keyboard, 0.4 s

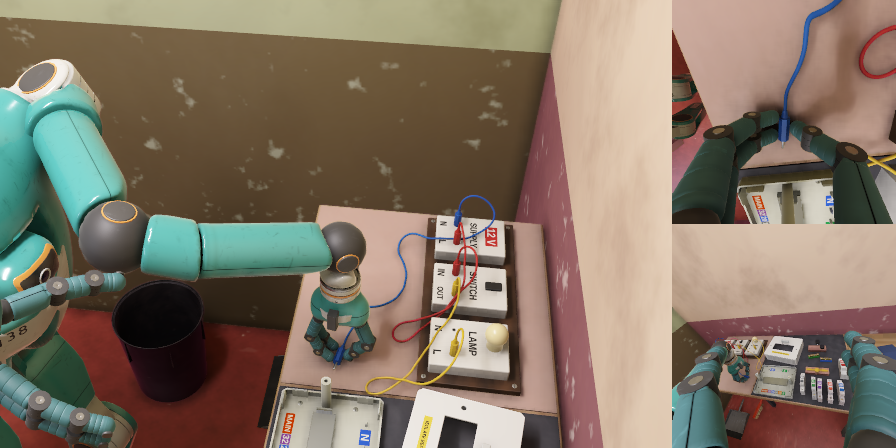R -209 546 421, 93 35 15, 9 18 -98, 126, tips 0 -75 146, 12 74 147, -12 74 147. L 4 982 760, 0 100 1, 95 0 -31, 11, tips 0 15 144, 12 -13 145, -12 -13 145. Base. Camera 998, 0 68 73, 100 0 0

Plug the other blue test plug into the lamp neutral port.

L> d1 r1 w3 z9 thumb 0 9 5 index 0 -7 3 middle 0 -8 3
